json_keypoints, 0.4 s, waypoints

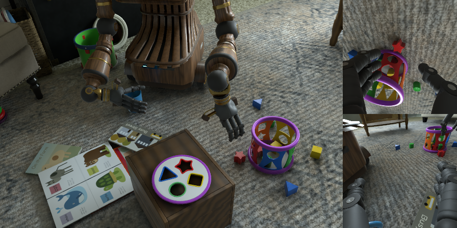R 360 -1 181, -36 90 -24, 93 37 0, 126, tips 0 -75 145, 23 74 147, 0 74 147, -23 74 147. L 491 411 184, 2 23 -97, -78 -61 -16, 68, tips 0 44 145, 23 -42 147, 0 -42 147, -23 -42 146. Camera 1369 489 1070, -70 -25 -67, -27 96 -8
{"right": {"points": [403.1, -109.3, 209.4, 292.1, -28.1, 180.6, 427.8, 26.0, 180.8], "thumb": [0.0, -75.3, 145.1], "index": [23.0, 73.7, 146.7], "middle": [0.0, 73.7, 146.7], "ring": [-23.0, 73.7, 146.7]}, "left": {"points": [488.9, 383.5, 300.4, 456.5, 384.4, 176.8, 525.1, 438.0, 190.6], "thumb": [0.0, 43.8, 145.0], "index": [23.0, -42.0, 146.6], "middle": [0.0, -42.0, 146.8], "ring": [-23.0, -42.0, 146.5]}}

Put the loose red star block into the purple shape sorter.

{"right": {"index": [23.0, 73.6, 146.8], "middle": [0.0, 73.6, 146.8], "ring": [-23.0, 73.6, 146.8]}, "left": {"points": [491.7, 404.3, 176.9, 449.8, 435.4, 60.1, 535.9, 455.7, 68.4], "thumb": [0.0, 44.2, 145.1], "middle": [0.0, -42.1, 146.8]}}
